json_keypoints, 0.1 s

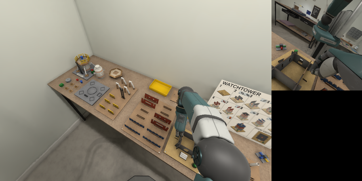R 194 457 105, 19 -17 -97, -51 -86 5, 0, tips 15 41 124, 23 55 125, 7 54 125. Base. Head 91 50. Camera -61 250 732, -1 64 -77, 100 1 0
{"arm": {"points": [170.7, 477.8, 220.8, 198.7, 465.7, 104.3, 188.6, 448.4, 105.4], "thumb": [15.4, 41.0, 124.3], "index": [23.3, 55.1, 125.3], "middle": [6.6, 54.4, 125.3]}, "base": [0.0, 0.0, 0.000], "head": [1.581, 0.874]}

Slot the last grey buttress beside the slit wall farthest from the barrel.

{"arm": {"points": [168.9, 481.6, 182.5, 196.6, 468.9, 66.0, 186.6, 451.6, 67.3], "thumb": [17.3, 57.3, 117.7], "index": [21.8, 46.9, 122.0], "middle": [5.6, 45.5, 121.0]}, "head": [1.579, 0.874]}
